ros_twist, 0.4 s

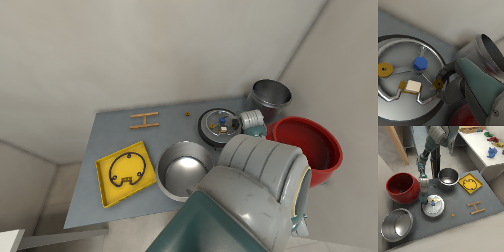R 198 -543 99, 0 0 -100, 47 -88 0, 17, tips 11 31 123, 24 64 125, 7 62 125, -10 43 56, -22 41 51. Base. Head -48 56. Camera 97 -57 734, 37 -41 -83, -74 -67 0

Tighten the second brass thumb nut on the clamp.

twist: {linear: {x: 0.000, y: 0.000, z: 0.004}, angular: {x: -0.01, y: 0.01, z: -1.81}}
gripper: {position: 0.000}
thumb: {thumb_x: 0.006, thumb_y: -0.003, thumb_z: -0.002}
index: {index_x: 0.002, index_y: 0.001, index_z: 0.000}
middle: {middle_x: -0.002, middle_y: 0.009, middle_z: 0.004}
ring: {ring_x: 0.000, ring_y: 0.000, ring_z: 0.000}
little: {little_x: 0.000, little_y: 0.000, little_z: 0.000}
cmd_vel: {linear: {x: -0.001, y: 0.000}, angular: {z: -0.003}}
head: {pan: 0.00, tilt: 0.00}
